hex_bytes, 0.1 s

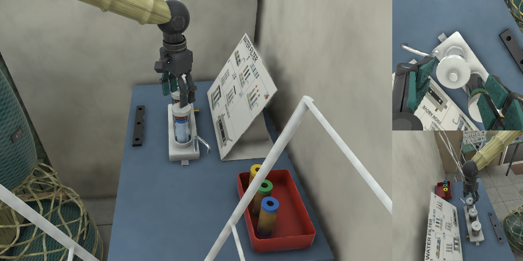R -66 499 791, 0 100 1, -65 -1 76, 73. Camera 721, -2 63 78, 100 3 0

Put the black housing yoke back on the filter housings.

81D9037E77FF7FE72E7A5
